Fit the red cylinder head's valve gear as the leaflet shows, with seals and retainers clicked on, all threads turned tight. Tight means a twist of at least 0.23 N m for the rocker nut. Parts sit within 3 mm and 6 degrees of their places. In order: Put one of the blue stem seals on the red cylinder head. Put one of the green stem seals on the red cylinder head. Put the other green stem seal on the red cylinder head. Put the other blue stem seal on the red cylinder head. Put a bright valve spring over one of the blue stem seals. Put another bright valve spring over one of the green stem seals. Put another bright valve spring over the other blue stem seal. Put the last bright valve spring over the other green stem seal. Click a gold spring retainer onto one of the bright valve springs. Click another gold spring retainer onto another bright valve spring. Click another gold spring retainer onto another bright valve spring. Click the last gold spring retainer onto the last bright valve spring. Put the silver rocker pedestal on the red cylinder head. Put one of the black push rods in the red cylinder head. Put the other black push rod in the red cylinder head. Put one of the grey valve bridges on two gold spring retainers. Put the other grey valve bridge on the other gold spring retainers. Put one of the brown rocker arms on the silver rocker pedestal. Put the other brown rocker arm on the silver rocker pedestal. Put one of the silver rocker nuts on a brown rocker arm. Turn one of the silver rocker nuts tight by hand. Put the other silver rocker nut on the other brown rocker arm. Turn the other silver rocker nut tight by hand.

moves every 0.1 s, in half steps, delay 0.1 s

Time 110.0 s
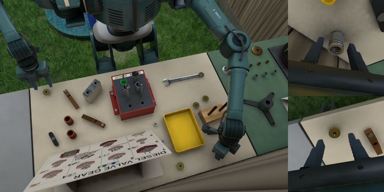C565 R400710356504599483596500527051e362630427 L590717289518597482570500571052e589646372

L500500500500500500466
hold
hold
hold
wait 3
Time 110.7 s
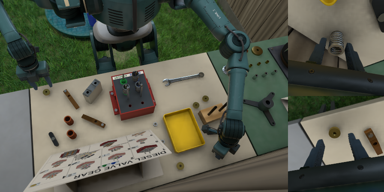C565 R400710356504599483596500527051e362630427 L590717289518597482570500571036e589646372

hold
hold
hold
L500492500
L500454500
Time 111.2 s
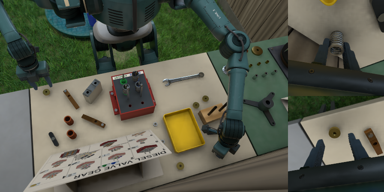C565 R400710356504599483596500527051e362630427 L590717289518597482570500571029e589646372

L497412503
L476400518
L452414534
L434430545
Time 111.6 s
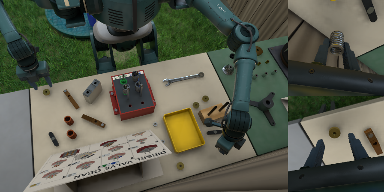C565 R400710356504599483596500527051e362630427 L587700292518596481570501571029e593638375

L426440553
L419446555
L418448557
L418448557
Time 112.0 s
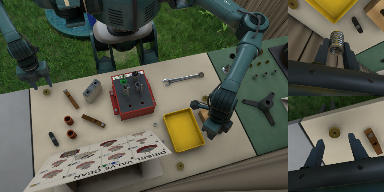C565 R400710356504599483596500527051e362630427 L569686304518596481570500571029e599629379

L417450557
L414452558
L413454560
L416454559
